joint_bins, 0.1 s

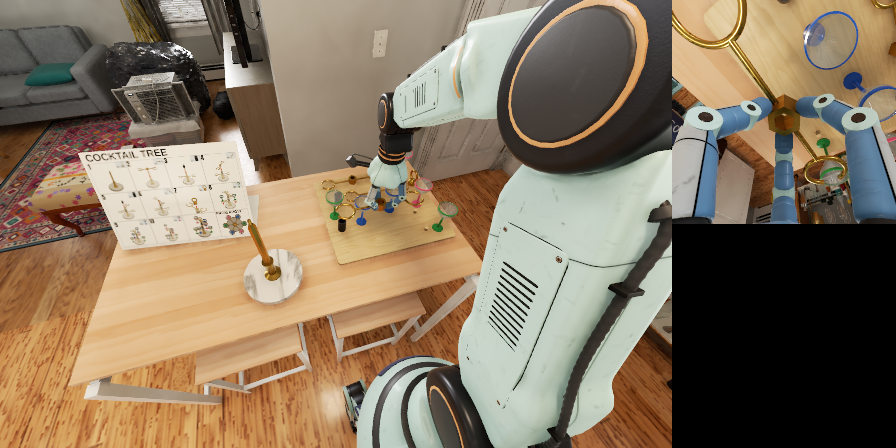R joints 7 13 108 1 53 56, 441 -52 1071, 2 0 -100, 44 -90 1, 26, tips 0 -21 146, 18 10 146, -19 11 146. Torso joints 304. Base. Head -16 52. Camera 42 189 1550, 59 -17 -79, -27 -96 0

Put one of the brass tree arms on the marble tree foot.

119 123 124 127 137 143 21 128 128 128 128 128 128 128 128 128 128 128 128 128 128 128
